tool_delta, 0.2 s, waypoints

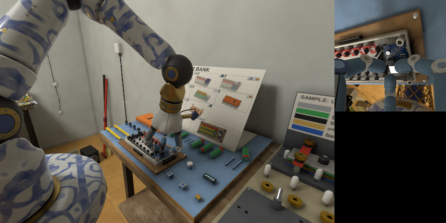R -18 279 442, -17 97 20, -11 18 -98, 15, tips 0 -16 133, 13 8 133, -13 8 133. Base. Camera 1184, 0 33 94, 100 1 0

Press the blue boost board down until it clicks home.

R498503488496502500509t500498500i502501500m498501500 B500500500
